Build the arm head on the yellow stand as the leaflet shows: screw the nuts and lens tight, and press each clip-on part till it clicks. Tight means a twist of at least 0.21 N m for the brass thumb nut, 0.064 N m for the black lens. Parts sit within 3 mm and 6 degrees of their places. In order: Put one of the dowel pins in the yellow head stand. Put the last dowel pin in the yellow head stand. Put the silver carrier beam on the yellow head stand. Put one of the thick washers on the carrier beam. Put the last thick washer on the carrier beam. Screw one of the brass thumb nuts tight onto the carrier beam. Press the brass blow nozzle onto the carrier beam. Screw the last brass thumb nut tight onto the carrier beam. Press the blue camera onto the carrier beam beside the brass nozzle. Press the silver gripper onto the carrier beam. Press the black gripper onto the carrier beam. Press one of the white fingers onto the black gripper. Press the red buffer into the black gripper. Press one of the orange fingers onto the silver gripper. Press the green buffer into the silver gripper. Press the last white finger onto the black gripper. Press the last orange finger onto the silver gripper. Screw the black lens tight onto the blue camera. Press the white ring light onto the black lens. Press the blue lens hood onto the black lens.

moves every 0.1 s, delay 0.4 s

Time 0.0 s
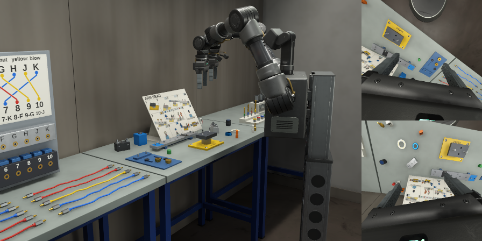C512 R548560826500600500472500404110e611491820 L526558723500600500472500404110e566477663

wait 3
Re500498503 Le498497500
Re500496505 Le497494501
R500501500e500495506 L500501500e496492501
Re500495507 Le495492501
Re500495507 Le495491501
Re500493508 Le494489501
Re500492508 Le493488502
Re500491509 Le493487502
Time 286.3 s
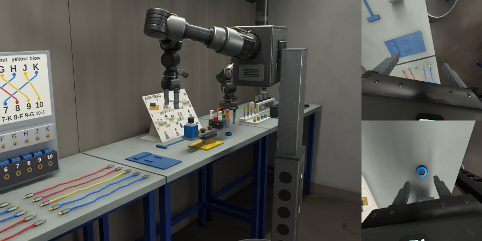C512 R573634824501600500592499461059e600526866 L487575685500600500541500409110e476482630

hold
hold
R500504500
R500510500
R500516500
R500519500
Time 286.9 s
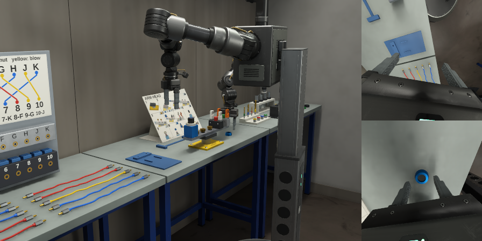C512 R573638824500600500592500461059e600530865 L487575685500600500540500409110e476482630

R500517500
R500511500
hold
R500501500
hold
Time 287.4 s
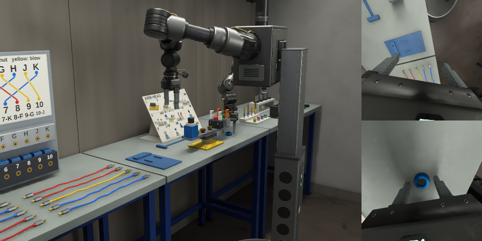C512 R573646824500600500592500461059e599535864 L487575685500600500540500409110e476482630

R500500500500500500460
R500500500500500500460
R500500500500500500460
R500500500500500500460
R500500500500500500490
R500500500500500500490
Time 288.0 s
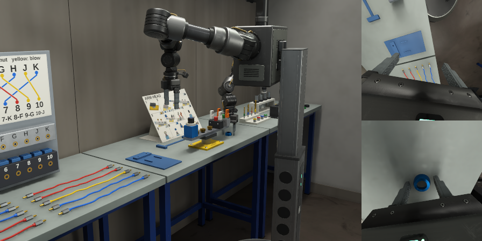C512 R573647824500600500592500461045e599536863 L487575685500600500540500409110e476482630

R500500500500500500490
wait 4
R500493500
R499483500
R493469503
R486459505e495472507
R475457508e487468505
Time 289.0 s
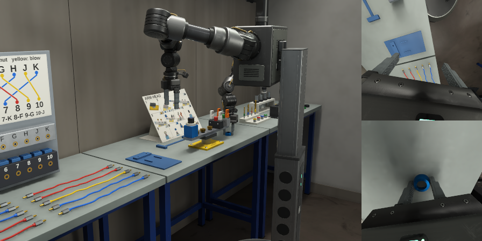C512 R573646824500600500592500461040e599535864 L487575685500600500540500409110e476482630

R467460509
R459464506
R454469502
R452473493
R454476484
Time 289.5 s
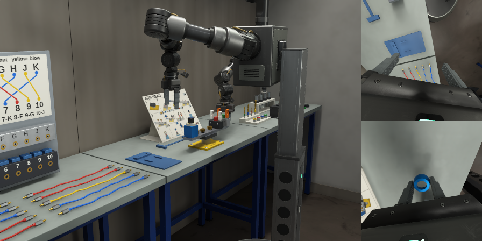C512 R561625828500600500592500461040e596522866 L487575685500600500540500409110e476482630

R458479474e456488480
R461481466e453488475
R465483460
R470484456
R475485453
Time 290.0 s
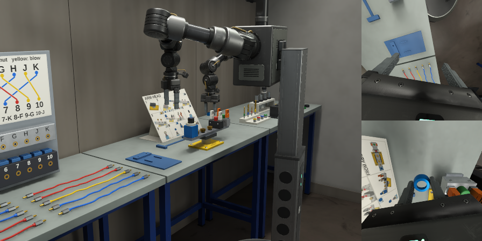C512 R539613822500600500592500461040e576514860 L487575685500600500540500409110e476482630

R478486450
R481487449e462493462
R483487448e463487460
R486488448e466482458
R488488447e470486455
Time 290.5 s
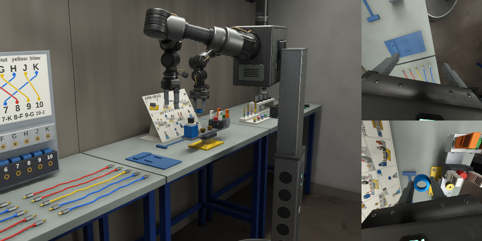C512 R524605799500600500592500461040e554510844 L487575685500600500540500409110e476482630

R488485447
R491488447
R491488447e479484451
R492490447e481481448
R494494449
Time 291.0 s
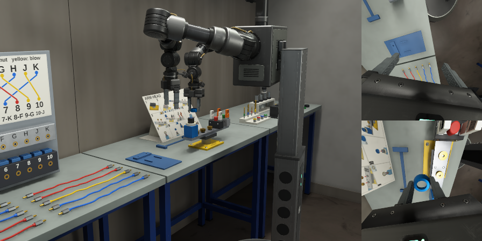C512 R516598771500600500592500461040e537504821 L487575685500600500540500409110e476482630

R495501454
R498510470
R499512487
R500509498
R500503501
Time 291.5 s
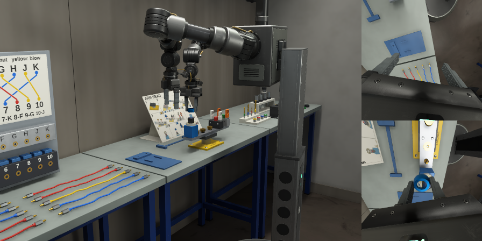C512 R512595742500600500592500461040e527499796 L487575684500600500540500409110e476482630

hold
hold
hold
hold
R500503500
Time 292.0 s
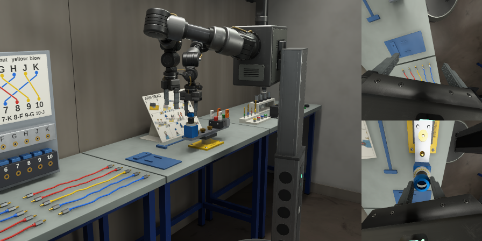C512 R511598741500600500592500461040e527502793 L487575685500600500540500409110e476482630

R500506500
R500506500
R500504499
R500504499
R501504500
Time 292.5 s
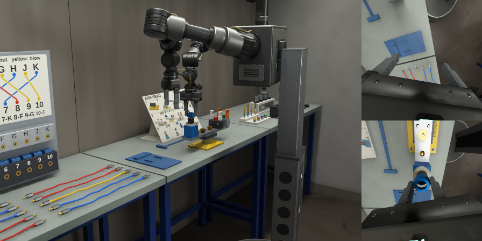C512 R511600740500600500592500461040e527503793 L487575685500600500540500409110e476482630

hold
hold
R501501501
R501498501
R501496501
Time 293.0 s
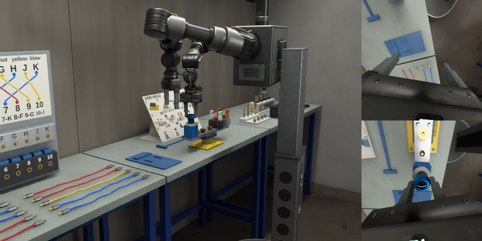C512 R511601740499600500592501461040e526504792 L487575685500600500540500409110e476482630

R500494501
hold
R500498500
hold
hold
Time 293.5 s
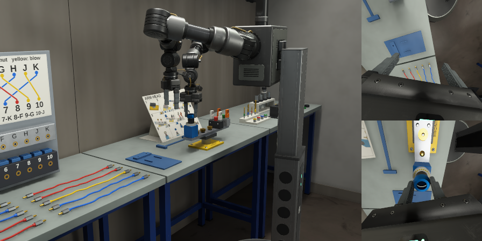C512 R511599740500600500592500461040e527504793 L487575685500600500540500409110e476482630

R501501500
R501503500
R501504500
R500504500
R500504500
R500504500
hold
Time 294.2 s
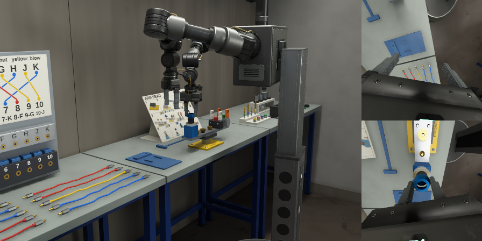C512 R511600740500600500592500461040e527504793 L487575685500600500540500409110e476482630

hold
hold
R500503500
R500507500
R500510500
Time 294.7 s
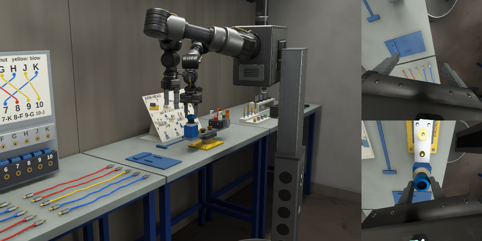C512 R511601740500600500592500461040e527505792 L487575685500600500540500409110e476482630

R500510500
R500511500
hold
hold
hold
